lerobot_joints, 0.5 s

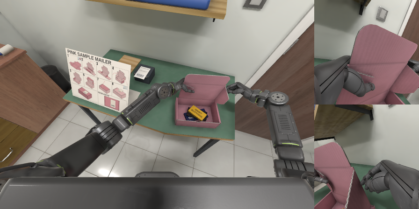R joints 10 41 7 76 105 -62 -13, 533 -351 948, 10 85 -51, 99 -2 15, 0, tips 11 48 100, 18 41 104, 2 39 104, -11 41 102, -23 43 92. L joints 37 0 -49 71 57 -28 32, 552 -192 947, -13 -86 -50, -96 23 -15, 5, tips 13 -23 104, 17 -41 105, 3 -40 103, -11 -39 102, -24 -40 92. Torso joints 780. Base. Head 0 56. Camera 125 -2 1438, 55 0 -83, 0 -100 0
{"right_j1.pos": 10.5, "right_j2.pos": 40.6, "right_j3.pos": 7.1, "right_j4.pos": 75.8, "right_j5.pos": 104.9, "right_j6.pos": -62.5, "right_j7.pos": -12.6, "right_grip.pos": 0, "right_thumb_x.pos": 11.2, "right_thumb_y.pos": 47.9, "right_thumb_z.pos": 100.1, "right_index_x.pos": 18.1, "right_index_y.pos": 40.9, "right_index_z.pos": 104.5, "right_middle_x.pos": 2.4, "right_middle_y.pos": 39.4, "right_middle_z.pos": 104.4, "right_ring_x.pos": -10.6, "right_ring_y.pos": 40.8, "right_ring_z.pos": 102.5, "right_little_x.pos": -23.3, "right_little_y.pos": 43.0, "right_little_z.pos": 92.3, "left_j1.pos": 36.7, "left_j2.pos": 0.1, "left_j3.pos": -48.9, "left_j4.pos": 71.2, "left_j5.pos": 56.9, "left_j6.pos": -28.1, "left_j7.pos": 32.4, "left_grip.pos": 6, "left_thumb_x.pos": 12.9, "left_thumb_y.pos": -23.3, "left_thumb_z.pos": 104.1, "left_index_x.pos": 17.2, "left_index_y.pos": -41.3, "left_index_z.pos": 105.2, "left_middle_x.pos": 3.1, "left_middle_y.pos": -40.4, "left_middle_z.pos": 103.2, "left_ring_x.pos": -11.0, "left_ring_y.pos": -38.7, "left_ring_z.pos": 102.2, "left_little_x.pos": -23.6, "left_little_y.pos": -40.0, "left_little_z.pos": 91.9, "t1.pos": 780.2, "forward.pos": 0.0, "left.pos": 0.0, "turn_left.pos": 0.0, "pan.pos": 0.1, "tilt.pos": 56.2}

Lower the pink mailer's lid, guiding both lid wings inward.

{"right_j1.pos": 10.1, "right_j2.pos": 40.3, "right_j3.pos": 7.4, "right_j4.pos": 75.9, "right_j5.pos": 105.3, "right_j6.pos": -62.7, "right_j7.pos": -13.5, "right_grip.pos": 0, "right_thumb_x.pos": 11.6, "right_thumb_y.pos": 44.8, "right_thumb_z.pos": 100.6, "right_index_x.pos": 18.6, "right_index_y.pos": 38.9, "right_index_z.pos": 104.3, "right_middle_x.pos": 3.8, "right_middle_y.pos": 37.6, "right_middle_z.pos": 103.7, "right_ring_x.pos": -10.5, "right_ring_y.pos": 38.3, "right_ring_z.pos": 102.3, "right_little_x.pos": -23.1, "right_little_y.pos": 40.0, "right_little_z.pos": 92.1, "left_j1.pos": 36.1, "left_j2.pos": -0.2, "left_j3.pos": -48.7, "left_j4.pos": 71.7, "left_j5.pos": 53.9, "left_j6.pos": -28.0, "left_j7.pos": 33.8, "left_grip.pos": 0, "left_thumb_x.pos": 16.2, "left_thumb_y.pos": -57.1, "left_thumb_z.pos": 88.8, "left_index_x.pos": 15.7, "left_index_y.pos": -22.0, "left_index_z.pos": 95.1, "left_middle_x.pos": 3.9, "left_middle_y.pos": -35.0, "left_middle_z.pos": 100.4, "left_ring_x.pos": -9.6, "left_ring_y.pos": -34.1, "left_ring_z.pos": 99.7, "left_little_x.pos": -23.5, "left_little_y.pos": -40.0, "left_little_z.pos": 91.9, "t1.pos": 780.2, "forward.pos": 0.0, "left.pos": 0.0, "turn_left.pos": 0.0, "pan.pos": 0.0, "tilt.pos": 56.2}
